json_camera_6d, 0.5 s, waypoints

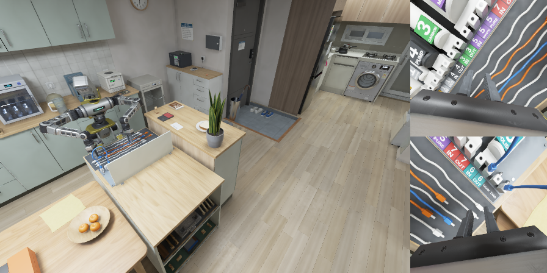R -928 172 1551, 22 88 43, 25 38 -89, 25. L -716 42 1730, 11 90 41, -93 -5 36, 25. Base. Camera 1151, 0 -80 -60
{"right": {"position": [-0.928, 0.172, 1.551], "rotation": [0.944, -0.299, 0.136, 0.248, 0.378, -0.892], "gripper": 0.025}, "left": {"position": [-0.716, 0.042, 1.730], "rotation": [-0.348, 0.424, -0.836, -0.931, -0.047, 0.363], "gripper": 0.025}, "base": [0.000, 0.000, 0.000]}

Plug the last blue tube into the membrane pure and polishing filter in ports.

{"right": {"position": [-0.947, 0.153, 1.610], "rotation": [0.787, -0.030, 0.616, 0.581, 0.372, -0.724], "gripper": 0.025}, "left": {"position": [-0.649, -0.035, 1.862], "rotation": [-0.527, 0.735, -0.426, -0.805, -0.270, 0.528], "gripper": 0.025}, "base": [0.000, 0.000, 0.000]}
